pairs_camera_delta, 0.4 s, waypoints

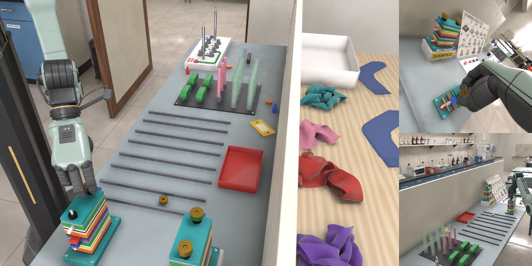R -267 122 789, 1 80 59, 23 58 -78, 14, tips 24 38 148, 31 73 150, 8 71 149, -13 49 73. Base. Camera 731, -1 -81 -59

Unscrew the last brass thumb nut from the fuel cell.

position x=+1 y=+0 z=-1 rotation rx=-0.5 ry=-20.5 rz=-15.3 grip=-14 thumb thumb_x=-3 thumb_y=+31 thumb_z=-12 index index_x=-3 index_y=-15 index_z=-5 middle middle_x=+0 middle_y=-12 middle_z=-6 ring ring_x=+0 ring_y=+2 ring_z=-5 | base forward=+0 left=+0 turn_left=+0.0
